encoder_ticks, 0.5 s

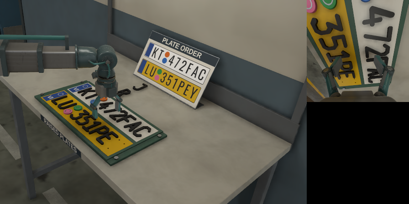R joints 30 89 87 86 0 -89 -114, 596 -319 42, 0 0 -100, 99 -11 0, 85. Torso joints 663. Camera -6 -1157 710, 61 60 -51, 73 -68 7
2392,3058,87,86,2046,1038,754,85,663

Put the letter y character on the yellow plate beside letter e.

2236,3058,103,103,2048,1036,1002,85,663
